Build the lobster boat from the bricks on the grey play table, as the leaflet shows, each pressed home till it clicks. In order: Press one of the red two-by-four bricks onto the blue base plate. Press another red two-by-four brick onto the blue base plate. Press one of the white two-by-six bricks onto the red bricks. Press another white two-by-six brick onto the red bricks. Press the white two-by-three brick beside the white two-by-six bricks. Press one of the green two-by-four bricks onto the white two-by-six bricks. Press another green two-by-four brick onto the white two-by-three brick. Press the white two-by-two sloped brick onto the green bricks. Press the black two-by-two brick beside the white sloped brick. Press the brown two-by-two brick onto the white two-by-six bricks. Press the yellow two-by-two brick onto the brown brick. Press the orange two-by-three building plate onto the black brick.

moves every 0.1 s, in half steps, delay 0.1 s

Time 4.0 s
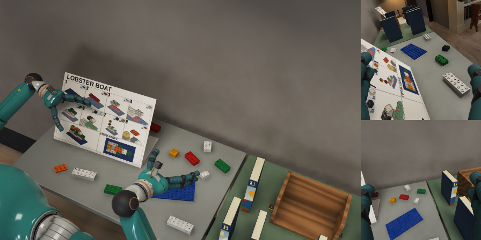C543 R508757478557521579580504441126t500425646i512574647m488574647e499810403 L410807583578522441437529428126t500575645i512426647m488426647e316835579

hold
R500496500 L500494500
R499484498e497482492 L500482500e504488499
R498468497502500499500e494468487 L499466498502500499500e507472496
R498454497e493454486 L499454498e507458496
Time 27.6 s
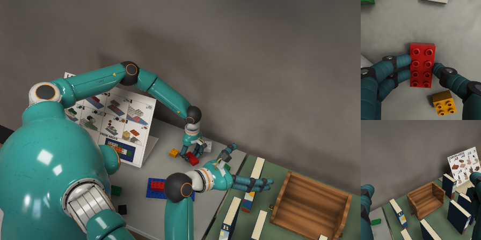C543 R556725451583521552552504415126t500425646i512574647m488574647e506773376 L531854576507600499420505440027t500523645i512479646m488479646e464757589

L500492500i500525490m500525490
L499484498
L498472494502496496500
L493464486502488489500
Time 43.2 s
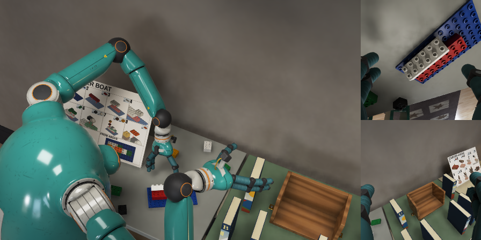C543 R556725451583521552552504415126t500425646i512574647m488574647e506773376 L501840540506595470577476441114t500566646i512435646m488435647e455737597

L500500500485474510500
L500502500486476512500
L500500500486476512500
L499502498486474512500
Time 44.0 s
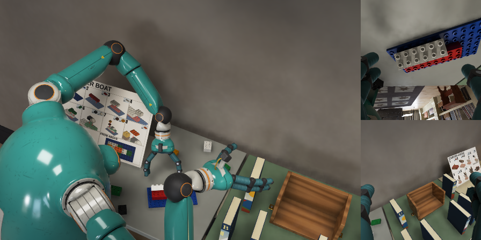C543 R556725451583521552552504415126t500425646i512574647m488574647e506773376 L501841540505588452597484481114t500566646i512435646m488435647e449745604

L500504500486476514500
L500504500487478516500
L500506500488478515500
L500506500489480512500
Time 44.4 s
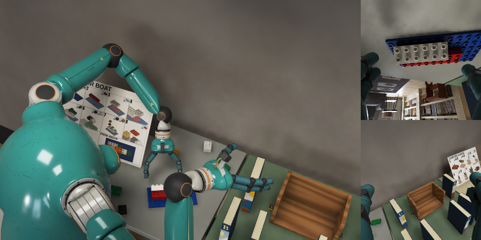C543 R556725451583521552552504415126t500425646i512574647m488574647e506773376 L501842539504583444600495500114t500566646i512435646m488435647e447750606

L500504500491486508500
L500502500494492506500
hold
hold
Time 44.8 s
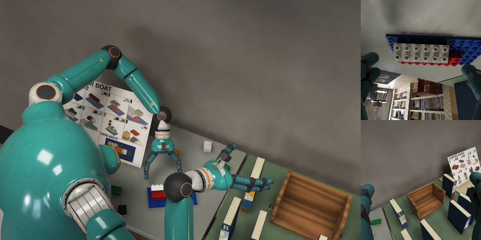C543 R556725451583521552552504415126t500425646i512574647m488574647e506773376 L501842539505580440600501509114t500566646i512435646m488435647e446753607

L501508497
L500516493
L501524490503498501500
L501530487
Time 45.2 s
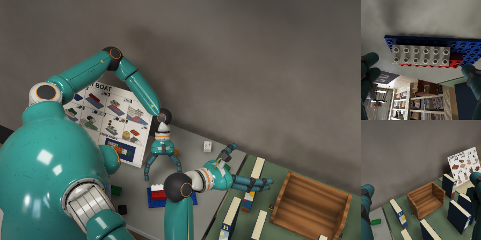C543 R556725451583521552552504415126t500425646i512574647m488574647e506773376 L501844538505580440600501509114t500566646i512435646m488435647e447754606

L502530484
L502526484t500495500i500505500m500504500
L502516489502500499500t500494500m500505500
L501510494i500505500m500505500
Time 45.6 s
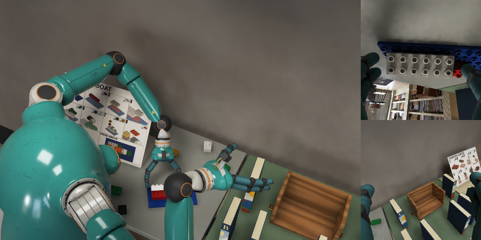C543 R556725451583521552552504415126t500425646i512574647m488574647e506773376 L501850535505581441599501510110t500564646i512438646m488437647e450757604

L501504497i500506500m500505500
Lt500499500i500506500m500505500
Lt500498500i500506500m500505500
Lt500497500i500506500m500505500
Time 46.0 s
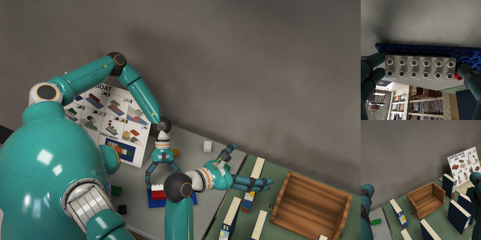C543 R556725451583521552552504415126t500425646i512574647m488574647e506773376 L502851535506581442599500510100t500560646i512444646m488443647e450758603

Lt500497500i500506500m500505500
Lt500497500i500506500m500505500
Lt500501500i500501500m500505500
Lm500505500
Lt500485501i500511501m500509501
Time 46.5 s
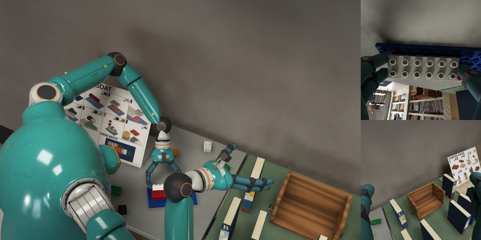C543 R556725451583521552552504415126t500425646i512574647m488574647e506773376 L502851535506581442599500510094t500559645i512448646m488449646e450758603

L501502502t500469499i500522500m500519500
L501502504499498498500t500458495i500530497m500528498
Li500530497m500529497
Lt500460494i500533496m500531496
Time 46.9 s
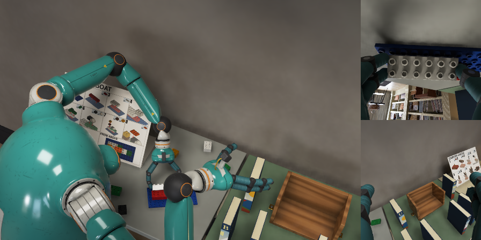C543 R556725451583521552552504415126t500425646i512574647m488574647e506773376 L502851535507581441599500511089t500555646i512450647m488449647e450758604

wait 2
L499496503
L499486503503500501500
L500476500510500501500
L501472497521500503500e532426469
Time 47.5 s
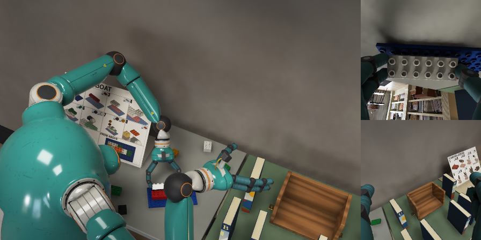C543 R556725451583521552552504415126t500425646i512574647m488574647e506773376 L502851535507581441599500511089t500555645i512450647m488449647e450757604

L501472490532502505500e555400437
L500476486545502506500e569386401
L499482484552500506500e571388369
L501486483553500508500e566402346
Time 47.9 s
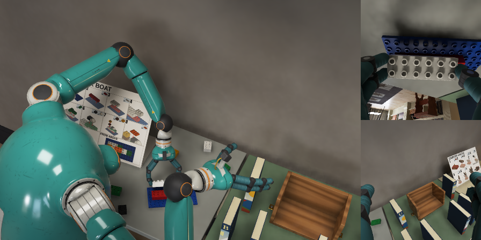C543 R556725451583521552552504415126t500425646i512574647m488574647e506773376 L502845535504590457599500510089t500555645i512450647m488449647e460737592

L499492481556500508500e554428335
L499496481555500507500e539456335
L502492482552500506500
L499498481548500507500
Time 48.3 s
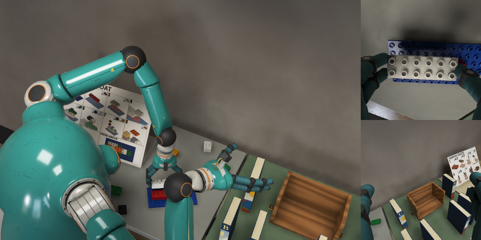C543 R556725451583521552552504415126t500425646i512574647m488574647e506773376 L502842531499600500599501510089t500555645i512450647m488449647e471721558

L499500484535500506500
L501498490521500503500
L501498494510502501500
L499500498
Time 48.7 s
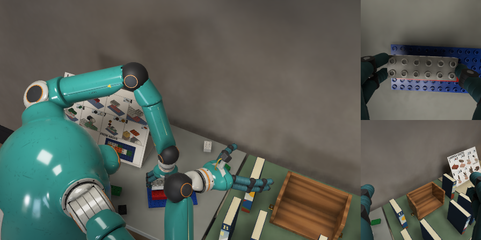C543 R556725451583521552552504415126t500425646i512574647m488574647e506773376 L502842529495596527599502511089t500555645i512450647m488449647e473722537

hold
hold
L502512499503498501500
L502522496506498501500
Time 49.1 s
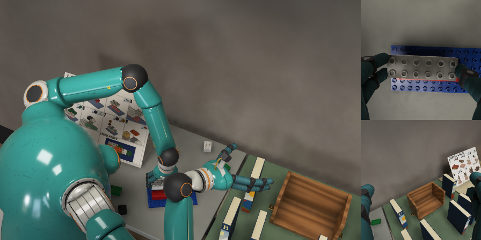C543 R556725451583521552552504415126t500425646i512574647m488574647e506773376 L501842528496596528599502510089t500555645i512450647m488449647e473722536

L502522496
L502516499
L501512502
L498510501
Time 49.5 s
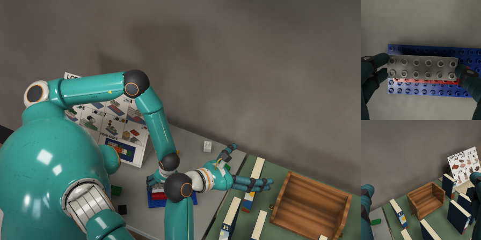C543 R556725451583521552552504415126t500425646i512574647m488574647e506773376 L502846528495595530599502511089t500555645i512450647m488449647e474726534

L500512500503500501500
L501518497507500503500
L501522497508500504500
L501524497509500506500e509534489
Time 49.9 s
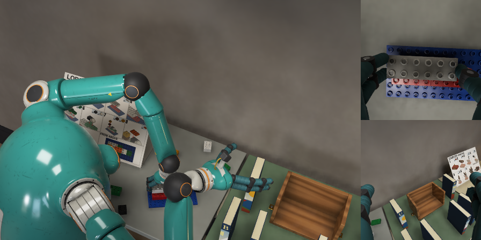C543 R556725451583521552552504415126t500425646i512574647m488574647e506773376 L502847528494594533599502511089t500555645i512449646m488449646e475728532

L501522497e508528497
Le507522500
hold
hold
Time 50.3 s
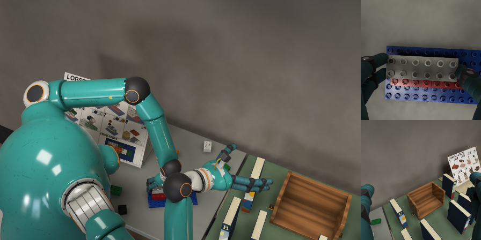C543 R556725451583521552552504415126t500425646i512574647m488574647e506773376 L502848528492593537599504511089t500554645i512449646m488449646e476731531

L499508498500500500500t500471498i500525498m500524499
L499500498t500490501i500509501m500508501
L500500500t500501500i500499500m500499500
L500500500t500502500i500498500m500498500
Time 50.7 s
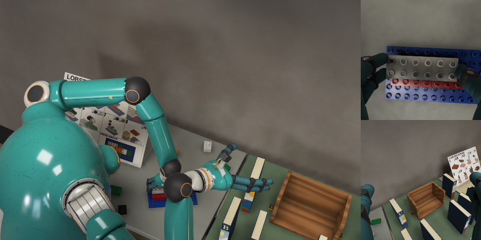C543 R556725451583521552552504415126t500425646i512574647m488574647e506773376 L502848528492593537599504511090t500555645i512449646m488448646e476730531

Lt500503500i500497500m500497500
Lt500503500i500496500m500496500
Lt500509500i500490500m500491500
Lt500506500i500493500m500493500
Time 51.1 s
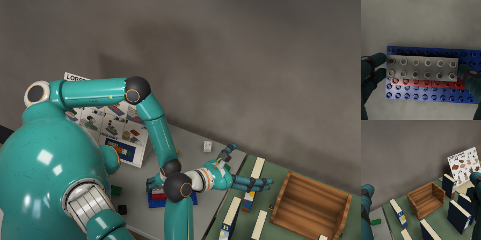C543 R556725451583521552552504415126t500425646i512574647m488574647e506773376 L502848528492593537599504511097t500559645i512445647m488445646e476730531

Lt500503500i500496500
Lt500499500
hold
L500494500
L500486500t500503500i500497500m500497500
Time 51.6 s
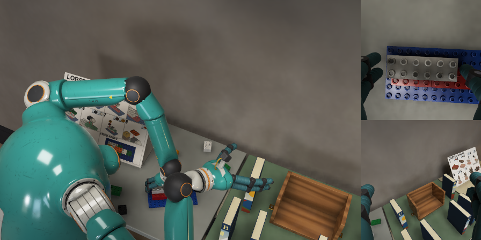C543 R556725451583521552552504415126t500425646i512574647m488574647e506773376 L502848528492593537599504511108t500563645i512438647m488438646e476730531

L500474500t500504500i500496500m500496500
L500464500i500496500
L500454500
L500452500
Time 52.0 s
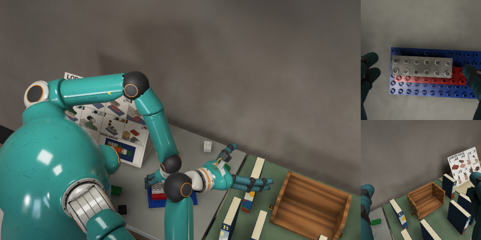C543 R556725451583521552552504415126t500425646i512574647m488574647e506773376 L502843528493593537599503511115t500567645i512435647m488435646e474726532

L500460500
L499474498
L500486500
hold
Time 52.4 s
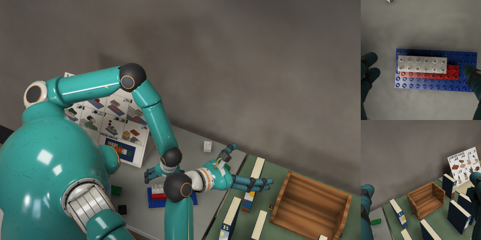C543 R556725451583521552552504415126t500425646i512574647m488574647e506773376 L502834528493593537599503511116t500567645i512434647m488434646e472719533

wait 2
B496501500
B486505501
B471510502
B458514503
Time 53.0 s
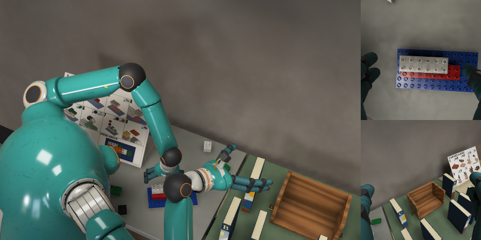C543 R555726451583522552552505415126t500425646i512574647m488574647e504773376 L501834528492593537599504512116t500567645i512434647m488434646e469719533

B449517504
B447518504
B451516504
B460513503
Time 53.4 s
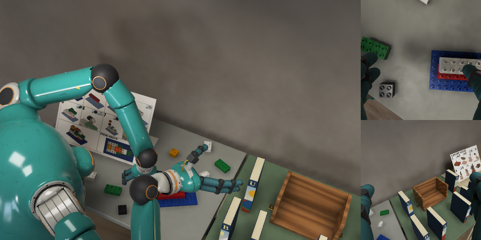C543 R532725449582521553553504415126t500425646i512574647m488574647e484773373 L478833525492593537599503513116t500567645i512434647m488434646e448719530

B473509502
B488504501
hold
hold
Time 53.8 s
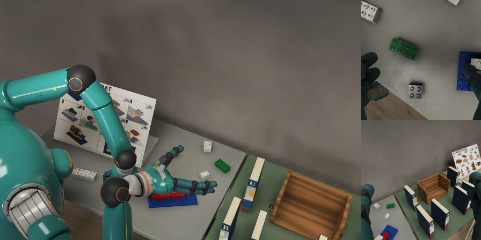C543 R518724447582521553554504416126t500425646i512574647m488574647e471773371 L464833523492593537599503513116t500567645i512434647m488434646e434719528

hold
hold
hold
hold
